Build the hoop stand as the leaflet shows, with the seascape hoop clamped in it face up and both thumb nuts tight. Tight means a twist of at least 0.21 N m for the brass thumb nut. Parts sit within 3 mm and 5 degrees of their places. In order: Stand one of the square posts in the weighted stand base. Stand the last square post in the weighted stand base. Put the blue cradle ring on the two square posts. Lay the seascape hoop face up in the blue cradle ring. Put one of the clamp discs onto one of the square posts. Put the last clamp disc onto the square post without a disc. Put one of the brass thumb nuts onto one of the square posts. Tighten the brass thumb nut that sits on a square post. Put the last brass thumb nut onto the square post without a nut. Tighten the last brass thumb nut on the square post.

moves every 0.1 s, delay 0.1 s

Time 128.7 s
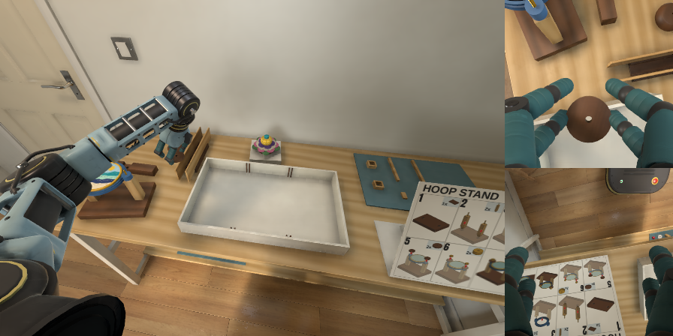C546 R604578258500600500406500535112t519434631i519566631m481566631r481434631e620557191 L434615378461591516537500593030t519523631i519478631m481473632r481527632e409574311 E520546

B484505519
B493502507
hold
hold
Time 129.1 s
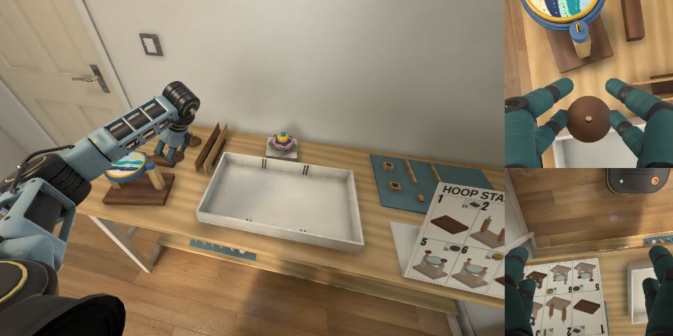C546 R604578258500600500406500535112t519434631i519566631m481566631r481434631e620557191 L434615378461591516537500593030t519523631i519478631m481473632r481527632e409574311 E520546

hold
hold
hold
hold
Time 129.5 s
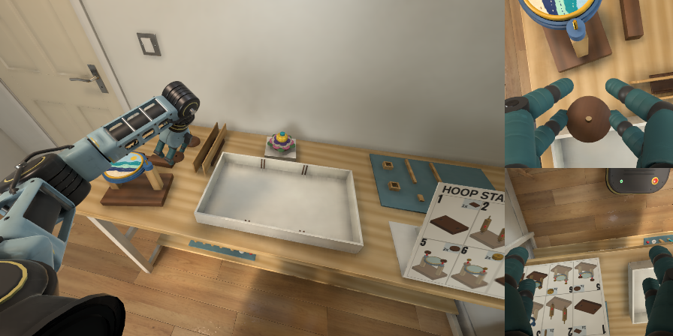C546 R603579257499600500406500535112t519434631i519566631m481566631r481434631e618557190 L434615378461591516537500593030t519523631i519478631m481473632r481527632e407574310 E520546

hold
hold
hold
hold
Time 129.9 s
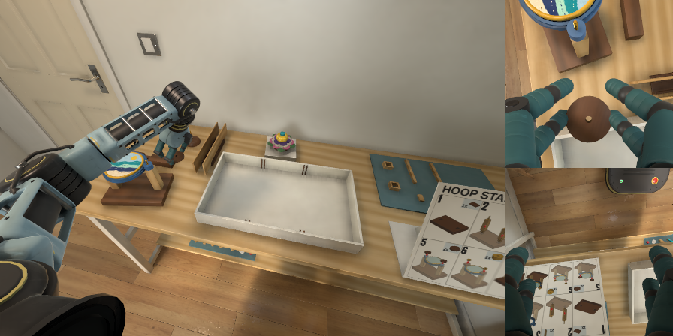C546 R604579257499600500406500535112t519434631i519566631m481566631r481434631e618557190 L434615378461591516537500593030t519523631i519478631m481473632r481527632e408574310 E520546

L497499499
L487501502
L473503505
L454505509
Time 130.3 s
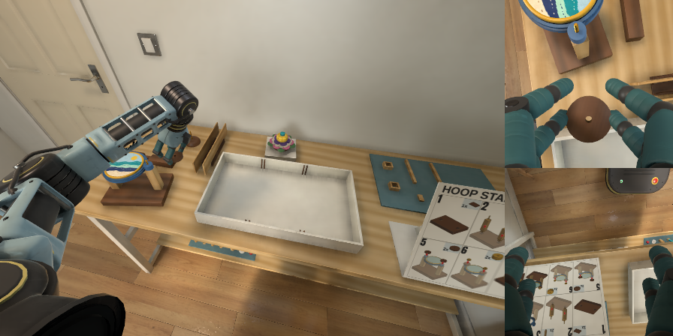C546 R603579257499600500406500535112t519434631i519566631m481566631r481434631e618557190 L432615378461591515537500593030t519523631i519478631m481473632r481527632e407574310 E520546

L440506512
L432507513
L434508512
L450512509
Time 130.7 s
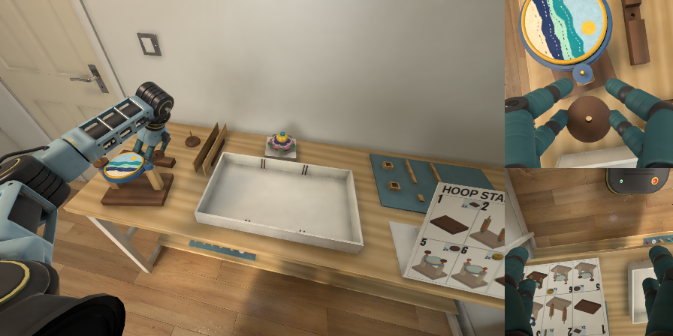C546 R604579257499600500406500535112t519434631i519566631m481566631r481434631e619557190 L413617383461591515537501593030t519523631i519478631m481473632r481527632e402571306 E520546

L468515506
L485512502
hold
hold
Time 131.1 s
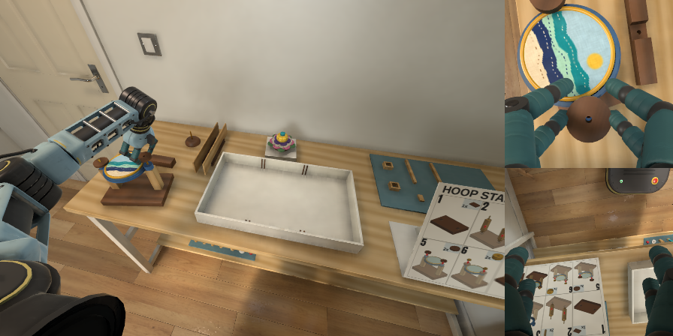C546 R604579257499600500406500535112t519434631i519566631m481566631r481434631e619557190 L403621385461591515537501593030t519523631i519478631m481473632r481527632e399571304 E520546

hold
hold
L501500499
L502502499
L502504499
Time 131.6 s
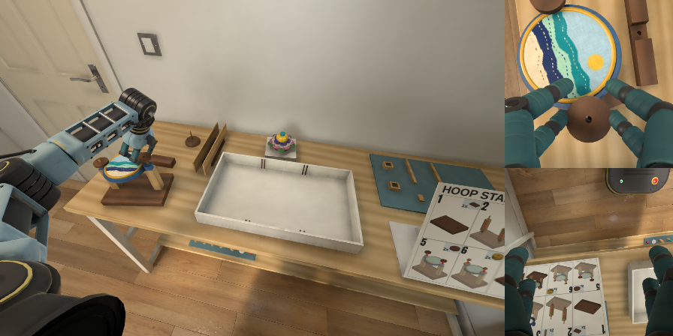C546 R604579257499600500406500535112t519434631i519566631m481566631r481434631e619557190 L403622385461591516537500593030t519523631i519478631m481473632r481527632e399571304 E520546

L501505499
L500506499
L500506499
L500507499
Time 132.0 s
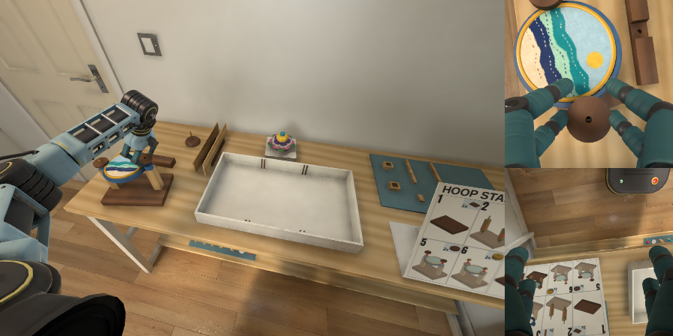C546 R604579257499600500406500535112t519434631i519566631m481566631r481434631e619557190 L403623385461591516537500593030t519523631i519478631m481473632r481527632e399572304 E520546

L500507499
L500507499
L500507499
L500507499
